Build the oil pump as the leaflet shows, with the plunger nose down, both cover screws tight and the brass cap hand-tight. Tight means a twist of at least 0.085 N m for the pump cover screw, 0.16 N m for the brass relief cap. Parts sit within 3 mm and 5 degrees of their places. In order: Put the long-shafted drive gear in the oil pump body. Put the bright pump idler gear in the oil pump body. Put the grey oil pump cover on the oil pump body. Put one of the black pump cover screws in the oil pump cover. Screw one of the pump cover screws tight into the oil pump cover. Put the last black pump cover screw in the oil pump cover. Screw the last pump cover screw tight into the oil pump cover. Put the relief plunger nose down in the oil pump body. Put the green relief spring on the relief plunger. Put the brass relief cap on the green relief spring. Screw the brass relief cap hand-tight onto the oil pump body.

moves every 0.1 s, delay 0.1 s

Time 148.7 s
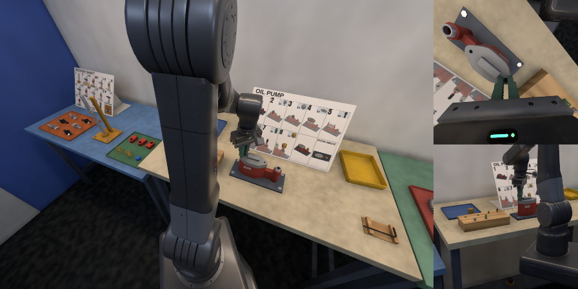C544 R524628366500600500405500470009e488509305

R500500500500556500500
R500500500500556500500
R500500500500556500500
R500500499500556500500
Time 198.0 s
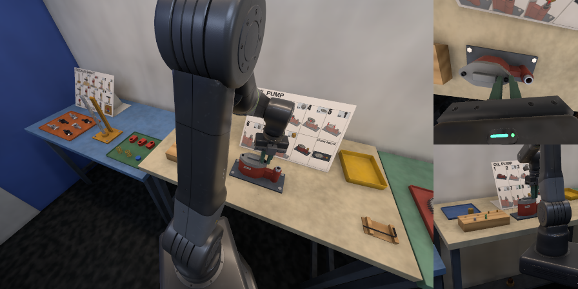C544 R544628357500600500600500494014e495509306

R499501499500445500500
R500501499500444500500
R500501500500444500500
R500501500500444500500
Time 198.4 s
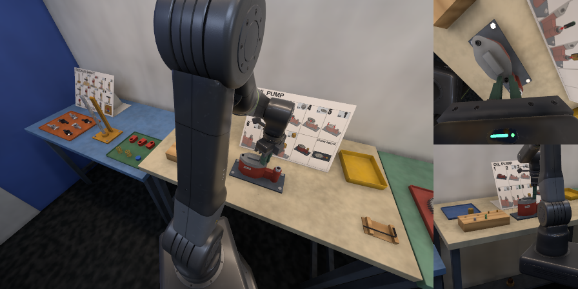C544 R545628357500600500565500576014e495509306

R500501499500444500500
R499501499500444500500
R499501500500444500500
R500501500500444500500
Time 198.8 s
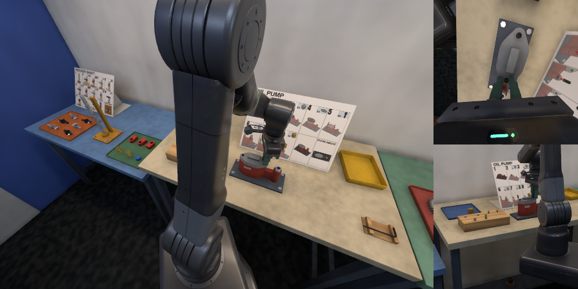C544 R544628357500600500487500599014e495509306

R500501500500444500500
R500501500500444500500
R500501501500444500500
R499501500500444500500
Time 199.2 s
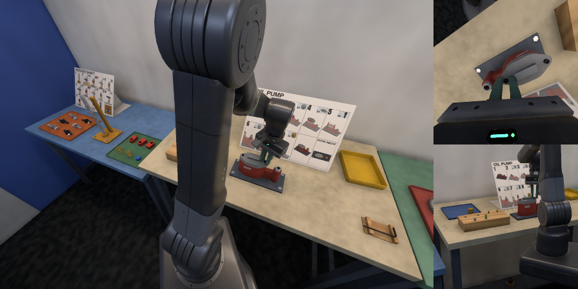C544 R545628357500600500424500566014e495509306

R499501500501444500500
R499501500500444500500
R499501501500444500500
R499501501500444500500
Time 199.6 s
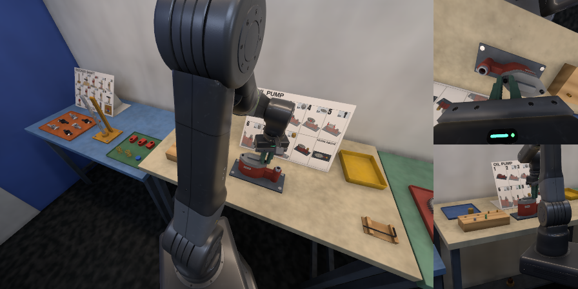C544 R544628357500600500401500488014e495509306

R499501500500444500500
R499501500500444500500
R499501500500444500500
R498501500500444500500
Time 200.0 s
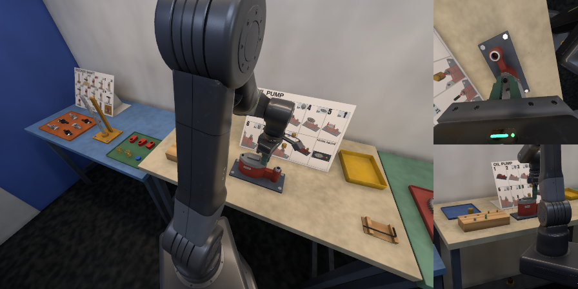C544 R545628357500600500442500419014e495509306

R498501500500444500500
R499501500500444500500
R499501499500445500500
R499501499500445500500
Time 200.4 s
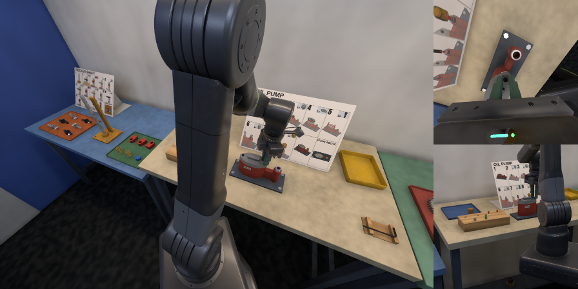C544 R544628357500600500521500402014e495509306

R500501499500458500500
R500501500500480500500
hold
hold
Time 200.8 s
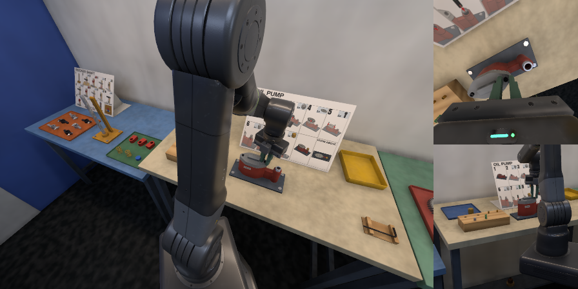C544 R544628357500600500571500430014e495509306

R500501500500501500486
hold
hold
hold
hold
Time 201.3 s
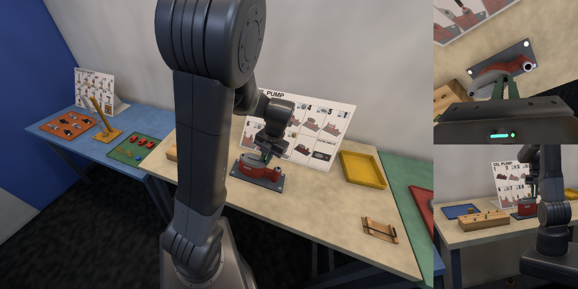C544 R544628357500600500571500430008e495509306

hold
R500501500500506500500
R500501500500526500500
R500501500500545500500
R500501500500555500500
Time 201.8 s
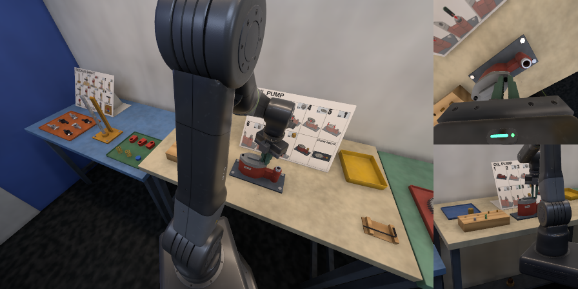C544 R544628357500600500544500410008e495509306

R500501499500557500500
R500501499500557500500
R500501499499557500500
R500501499499557500500
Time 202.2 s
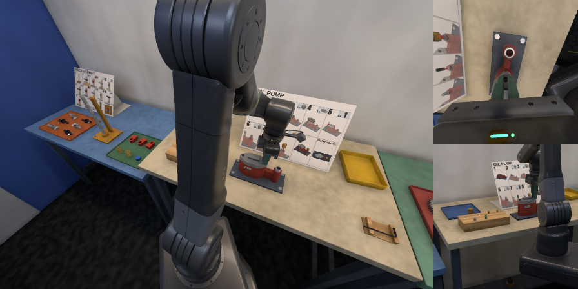C544 R544628357500600500473500404008e495509306

R500501498500557500500
R500501498500557500500
R499501498499557500500
R499501498499557500500
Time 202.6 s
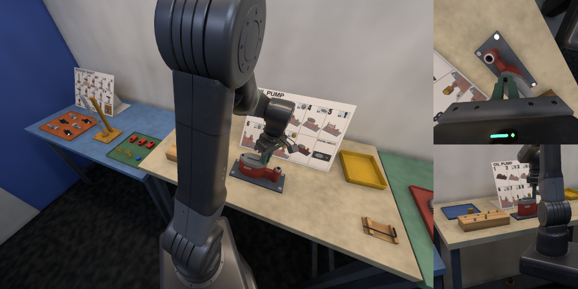C544 R545628357500600500406500465008e495509306

R499501498500557500500
R499501498500557500500
R498501498500558500500
R498501498500558500500
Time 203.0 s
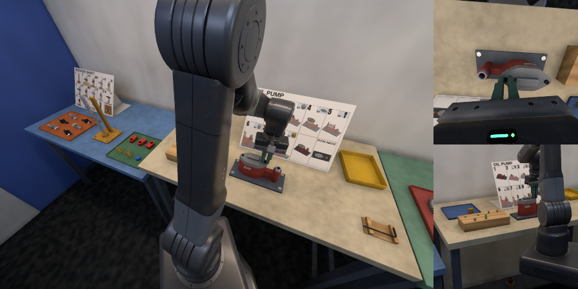C544 R545628357500600500406500535008e495509306

R498501498500557500500
R499501499500557500500
R499501500500558500500
R500501500500558500500
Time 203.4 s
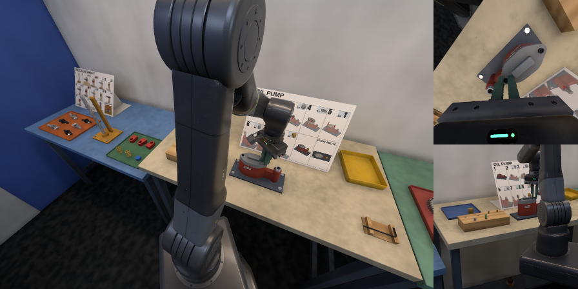C544 R544628357500600500463500593009e495509306

R500501499500557500500
R500501499500557500500
R500501499500557500500
R500501498500558500500
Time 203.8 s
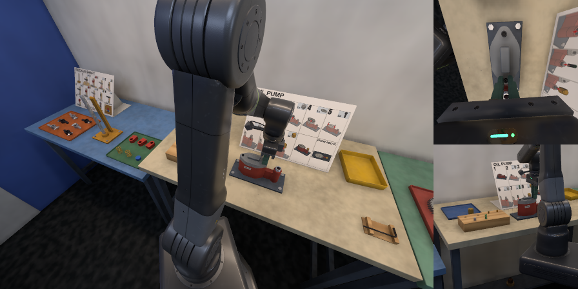C544 R545628357500600500553500585009e495509306

R499501498500558500500
R499501499500557500500
R498501499500557500500
R498501499500557500500
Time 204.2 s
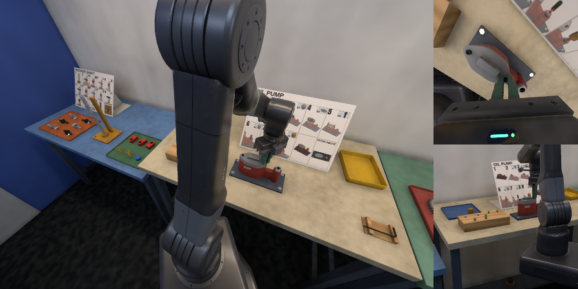C544 R545628357500600500598500518009e495509306

R499501499500552500500
R499501500500532500500
R499501500500512500500
hold
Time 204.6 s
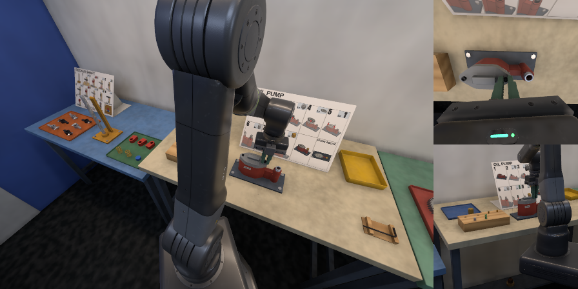C544 R545628357500600500595500470009e495509306

hold
R499500500
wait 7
R499500500500500500515
R499500500500500500505
hold
hold
hold
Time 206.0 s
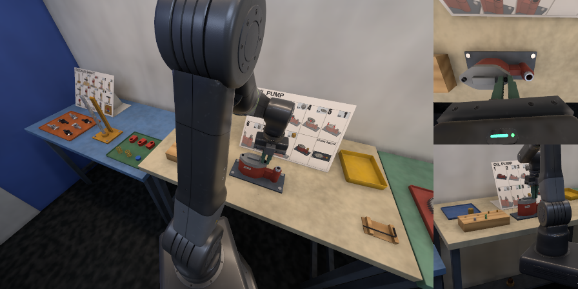C544 R545628357500600500595500469013e495509306

hold
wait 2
R499491499
R497482500
R490476502503496499500
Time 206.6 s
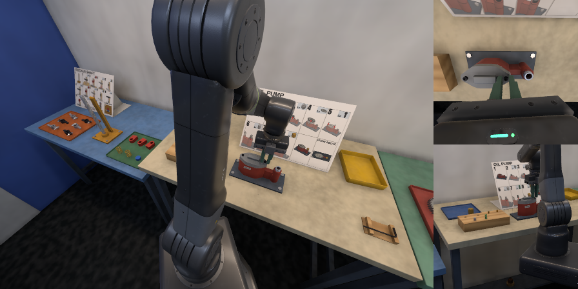C544 R544624357500600500595500469014e494509304

R480476504506492498500
R468486506509489498500
R460498509511486498500
R456505510512484498500
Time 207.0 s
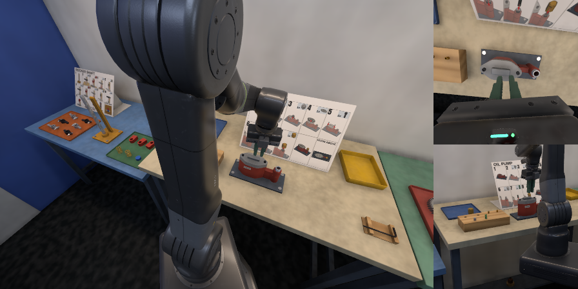C544 R532618360502599512599500485014e486507292

R455507510513484499500
R455507510514484500500
R454507510514484501500
R454507510513484502500
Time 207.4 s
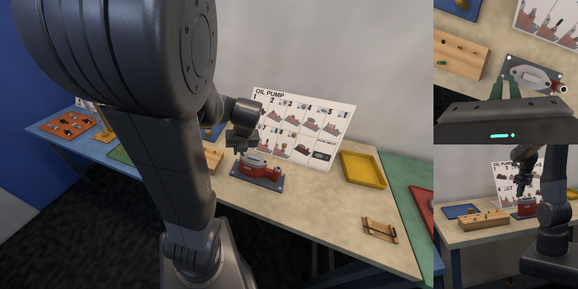C544 R513621364498595531600499508014e482506283

R454507510513484503500
R454506510513484503500
R453506509513484504500
R452506509512484505500
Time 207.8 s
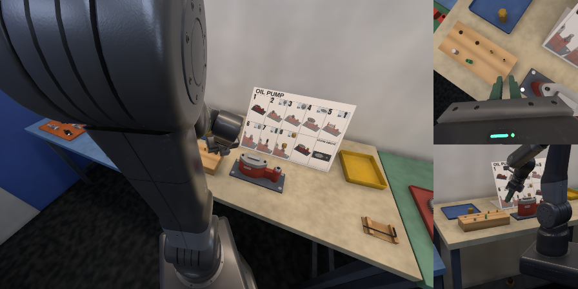C544 R493624368485587547595499531014e482506279

R452506509512484506500
R452506508512484506500
R453506508511484507500
R456505507510485507500
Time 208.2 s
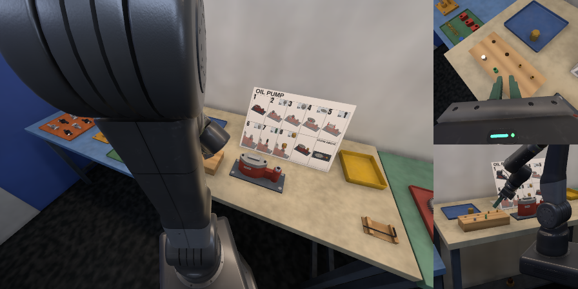C544 R473627372467577555585499552014e482506285

R461504507509486507500
R471503505507490506500
R481501504504494504500
R491500502502496502500
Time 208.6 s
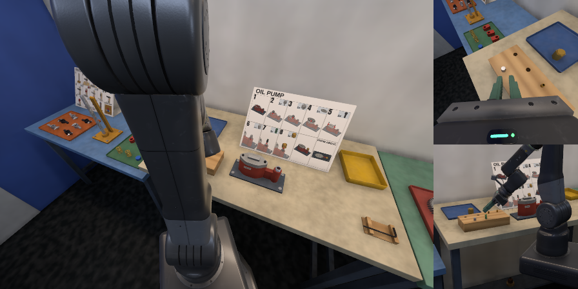C544 R460628374453568556577499564014e482507293

R497500500
R500500500500500501500
hold
hold
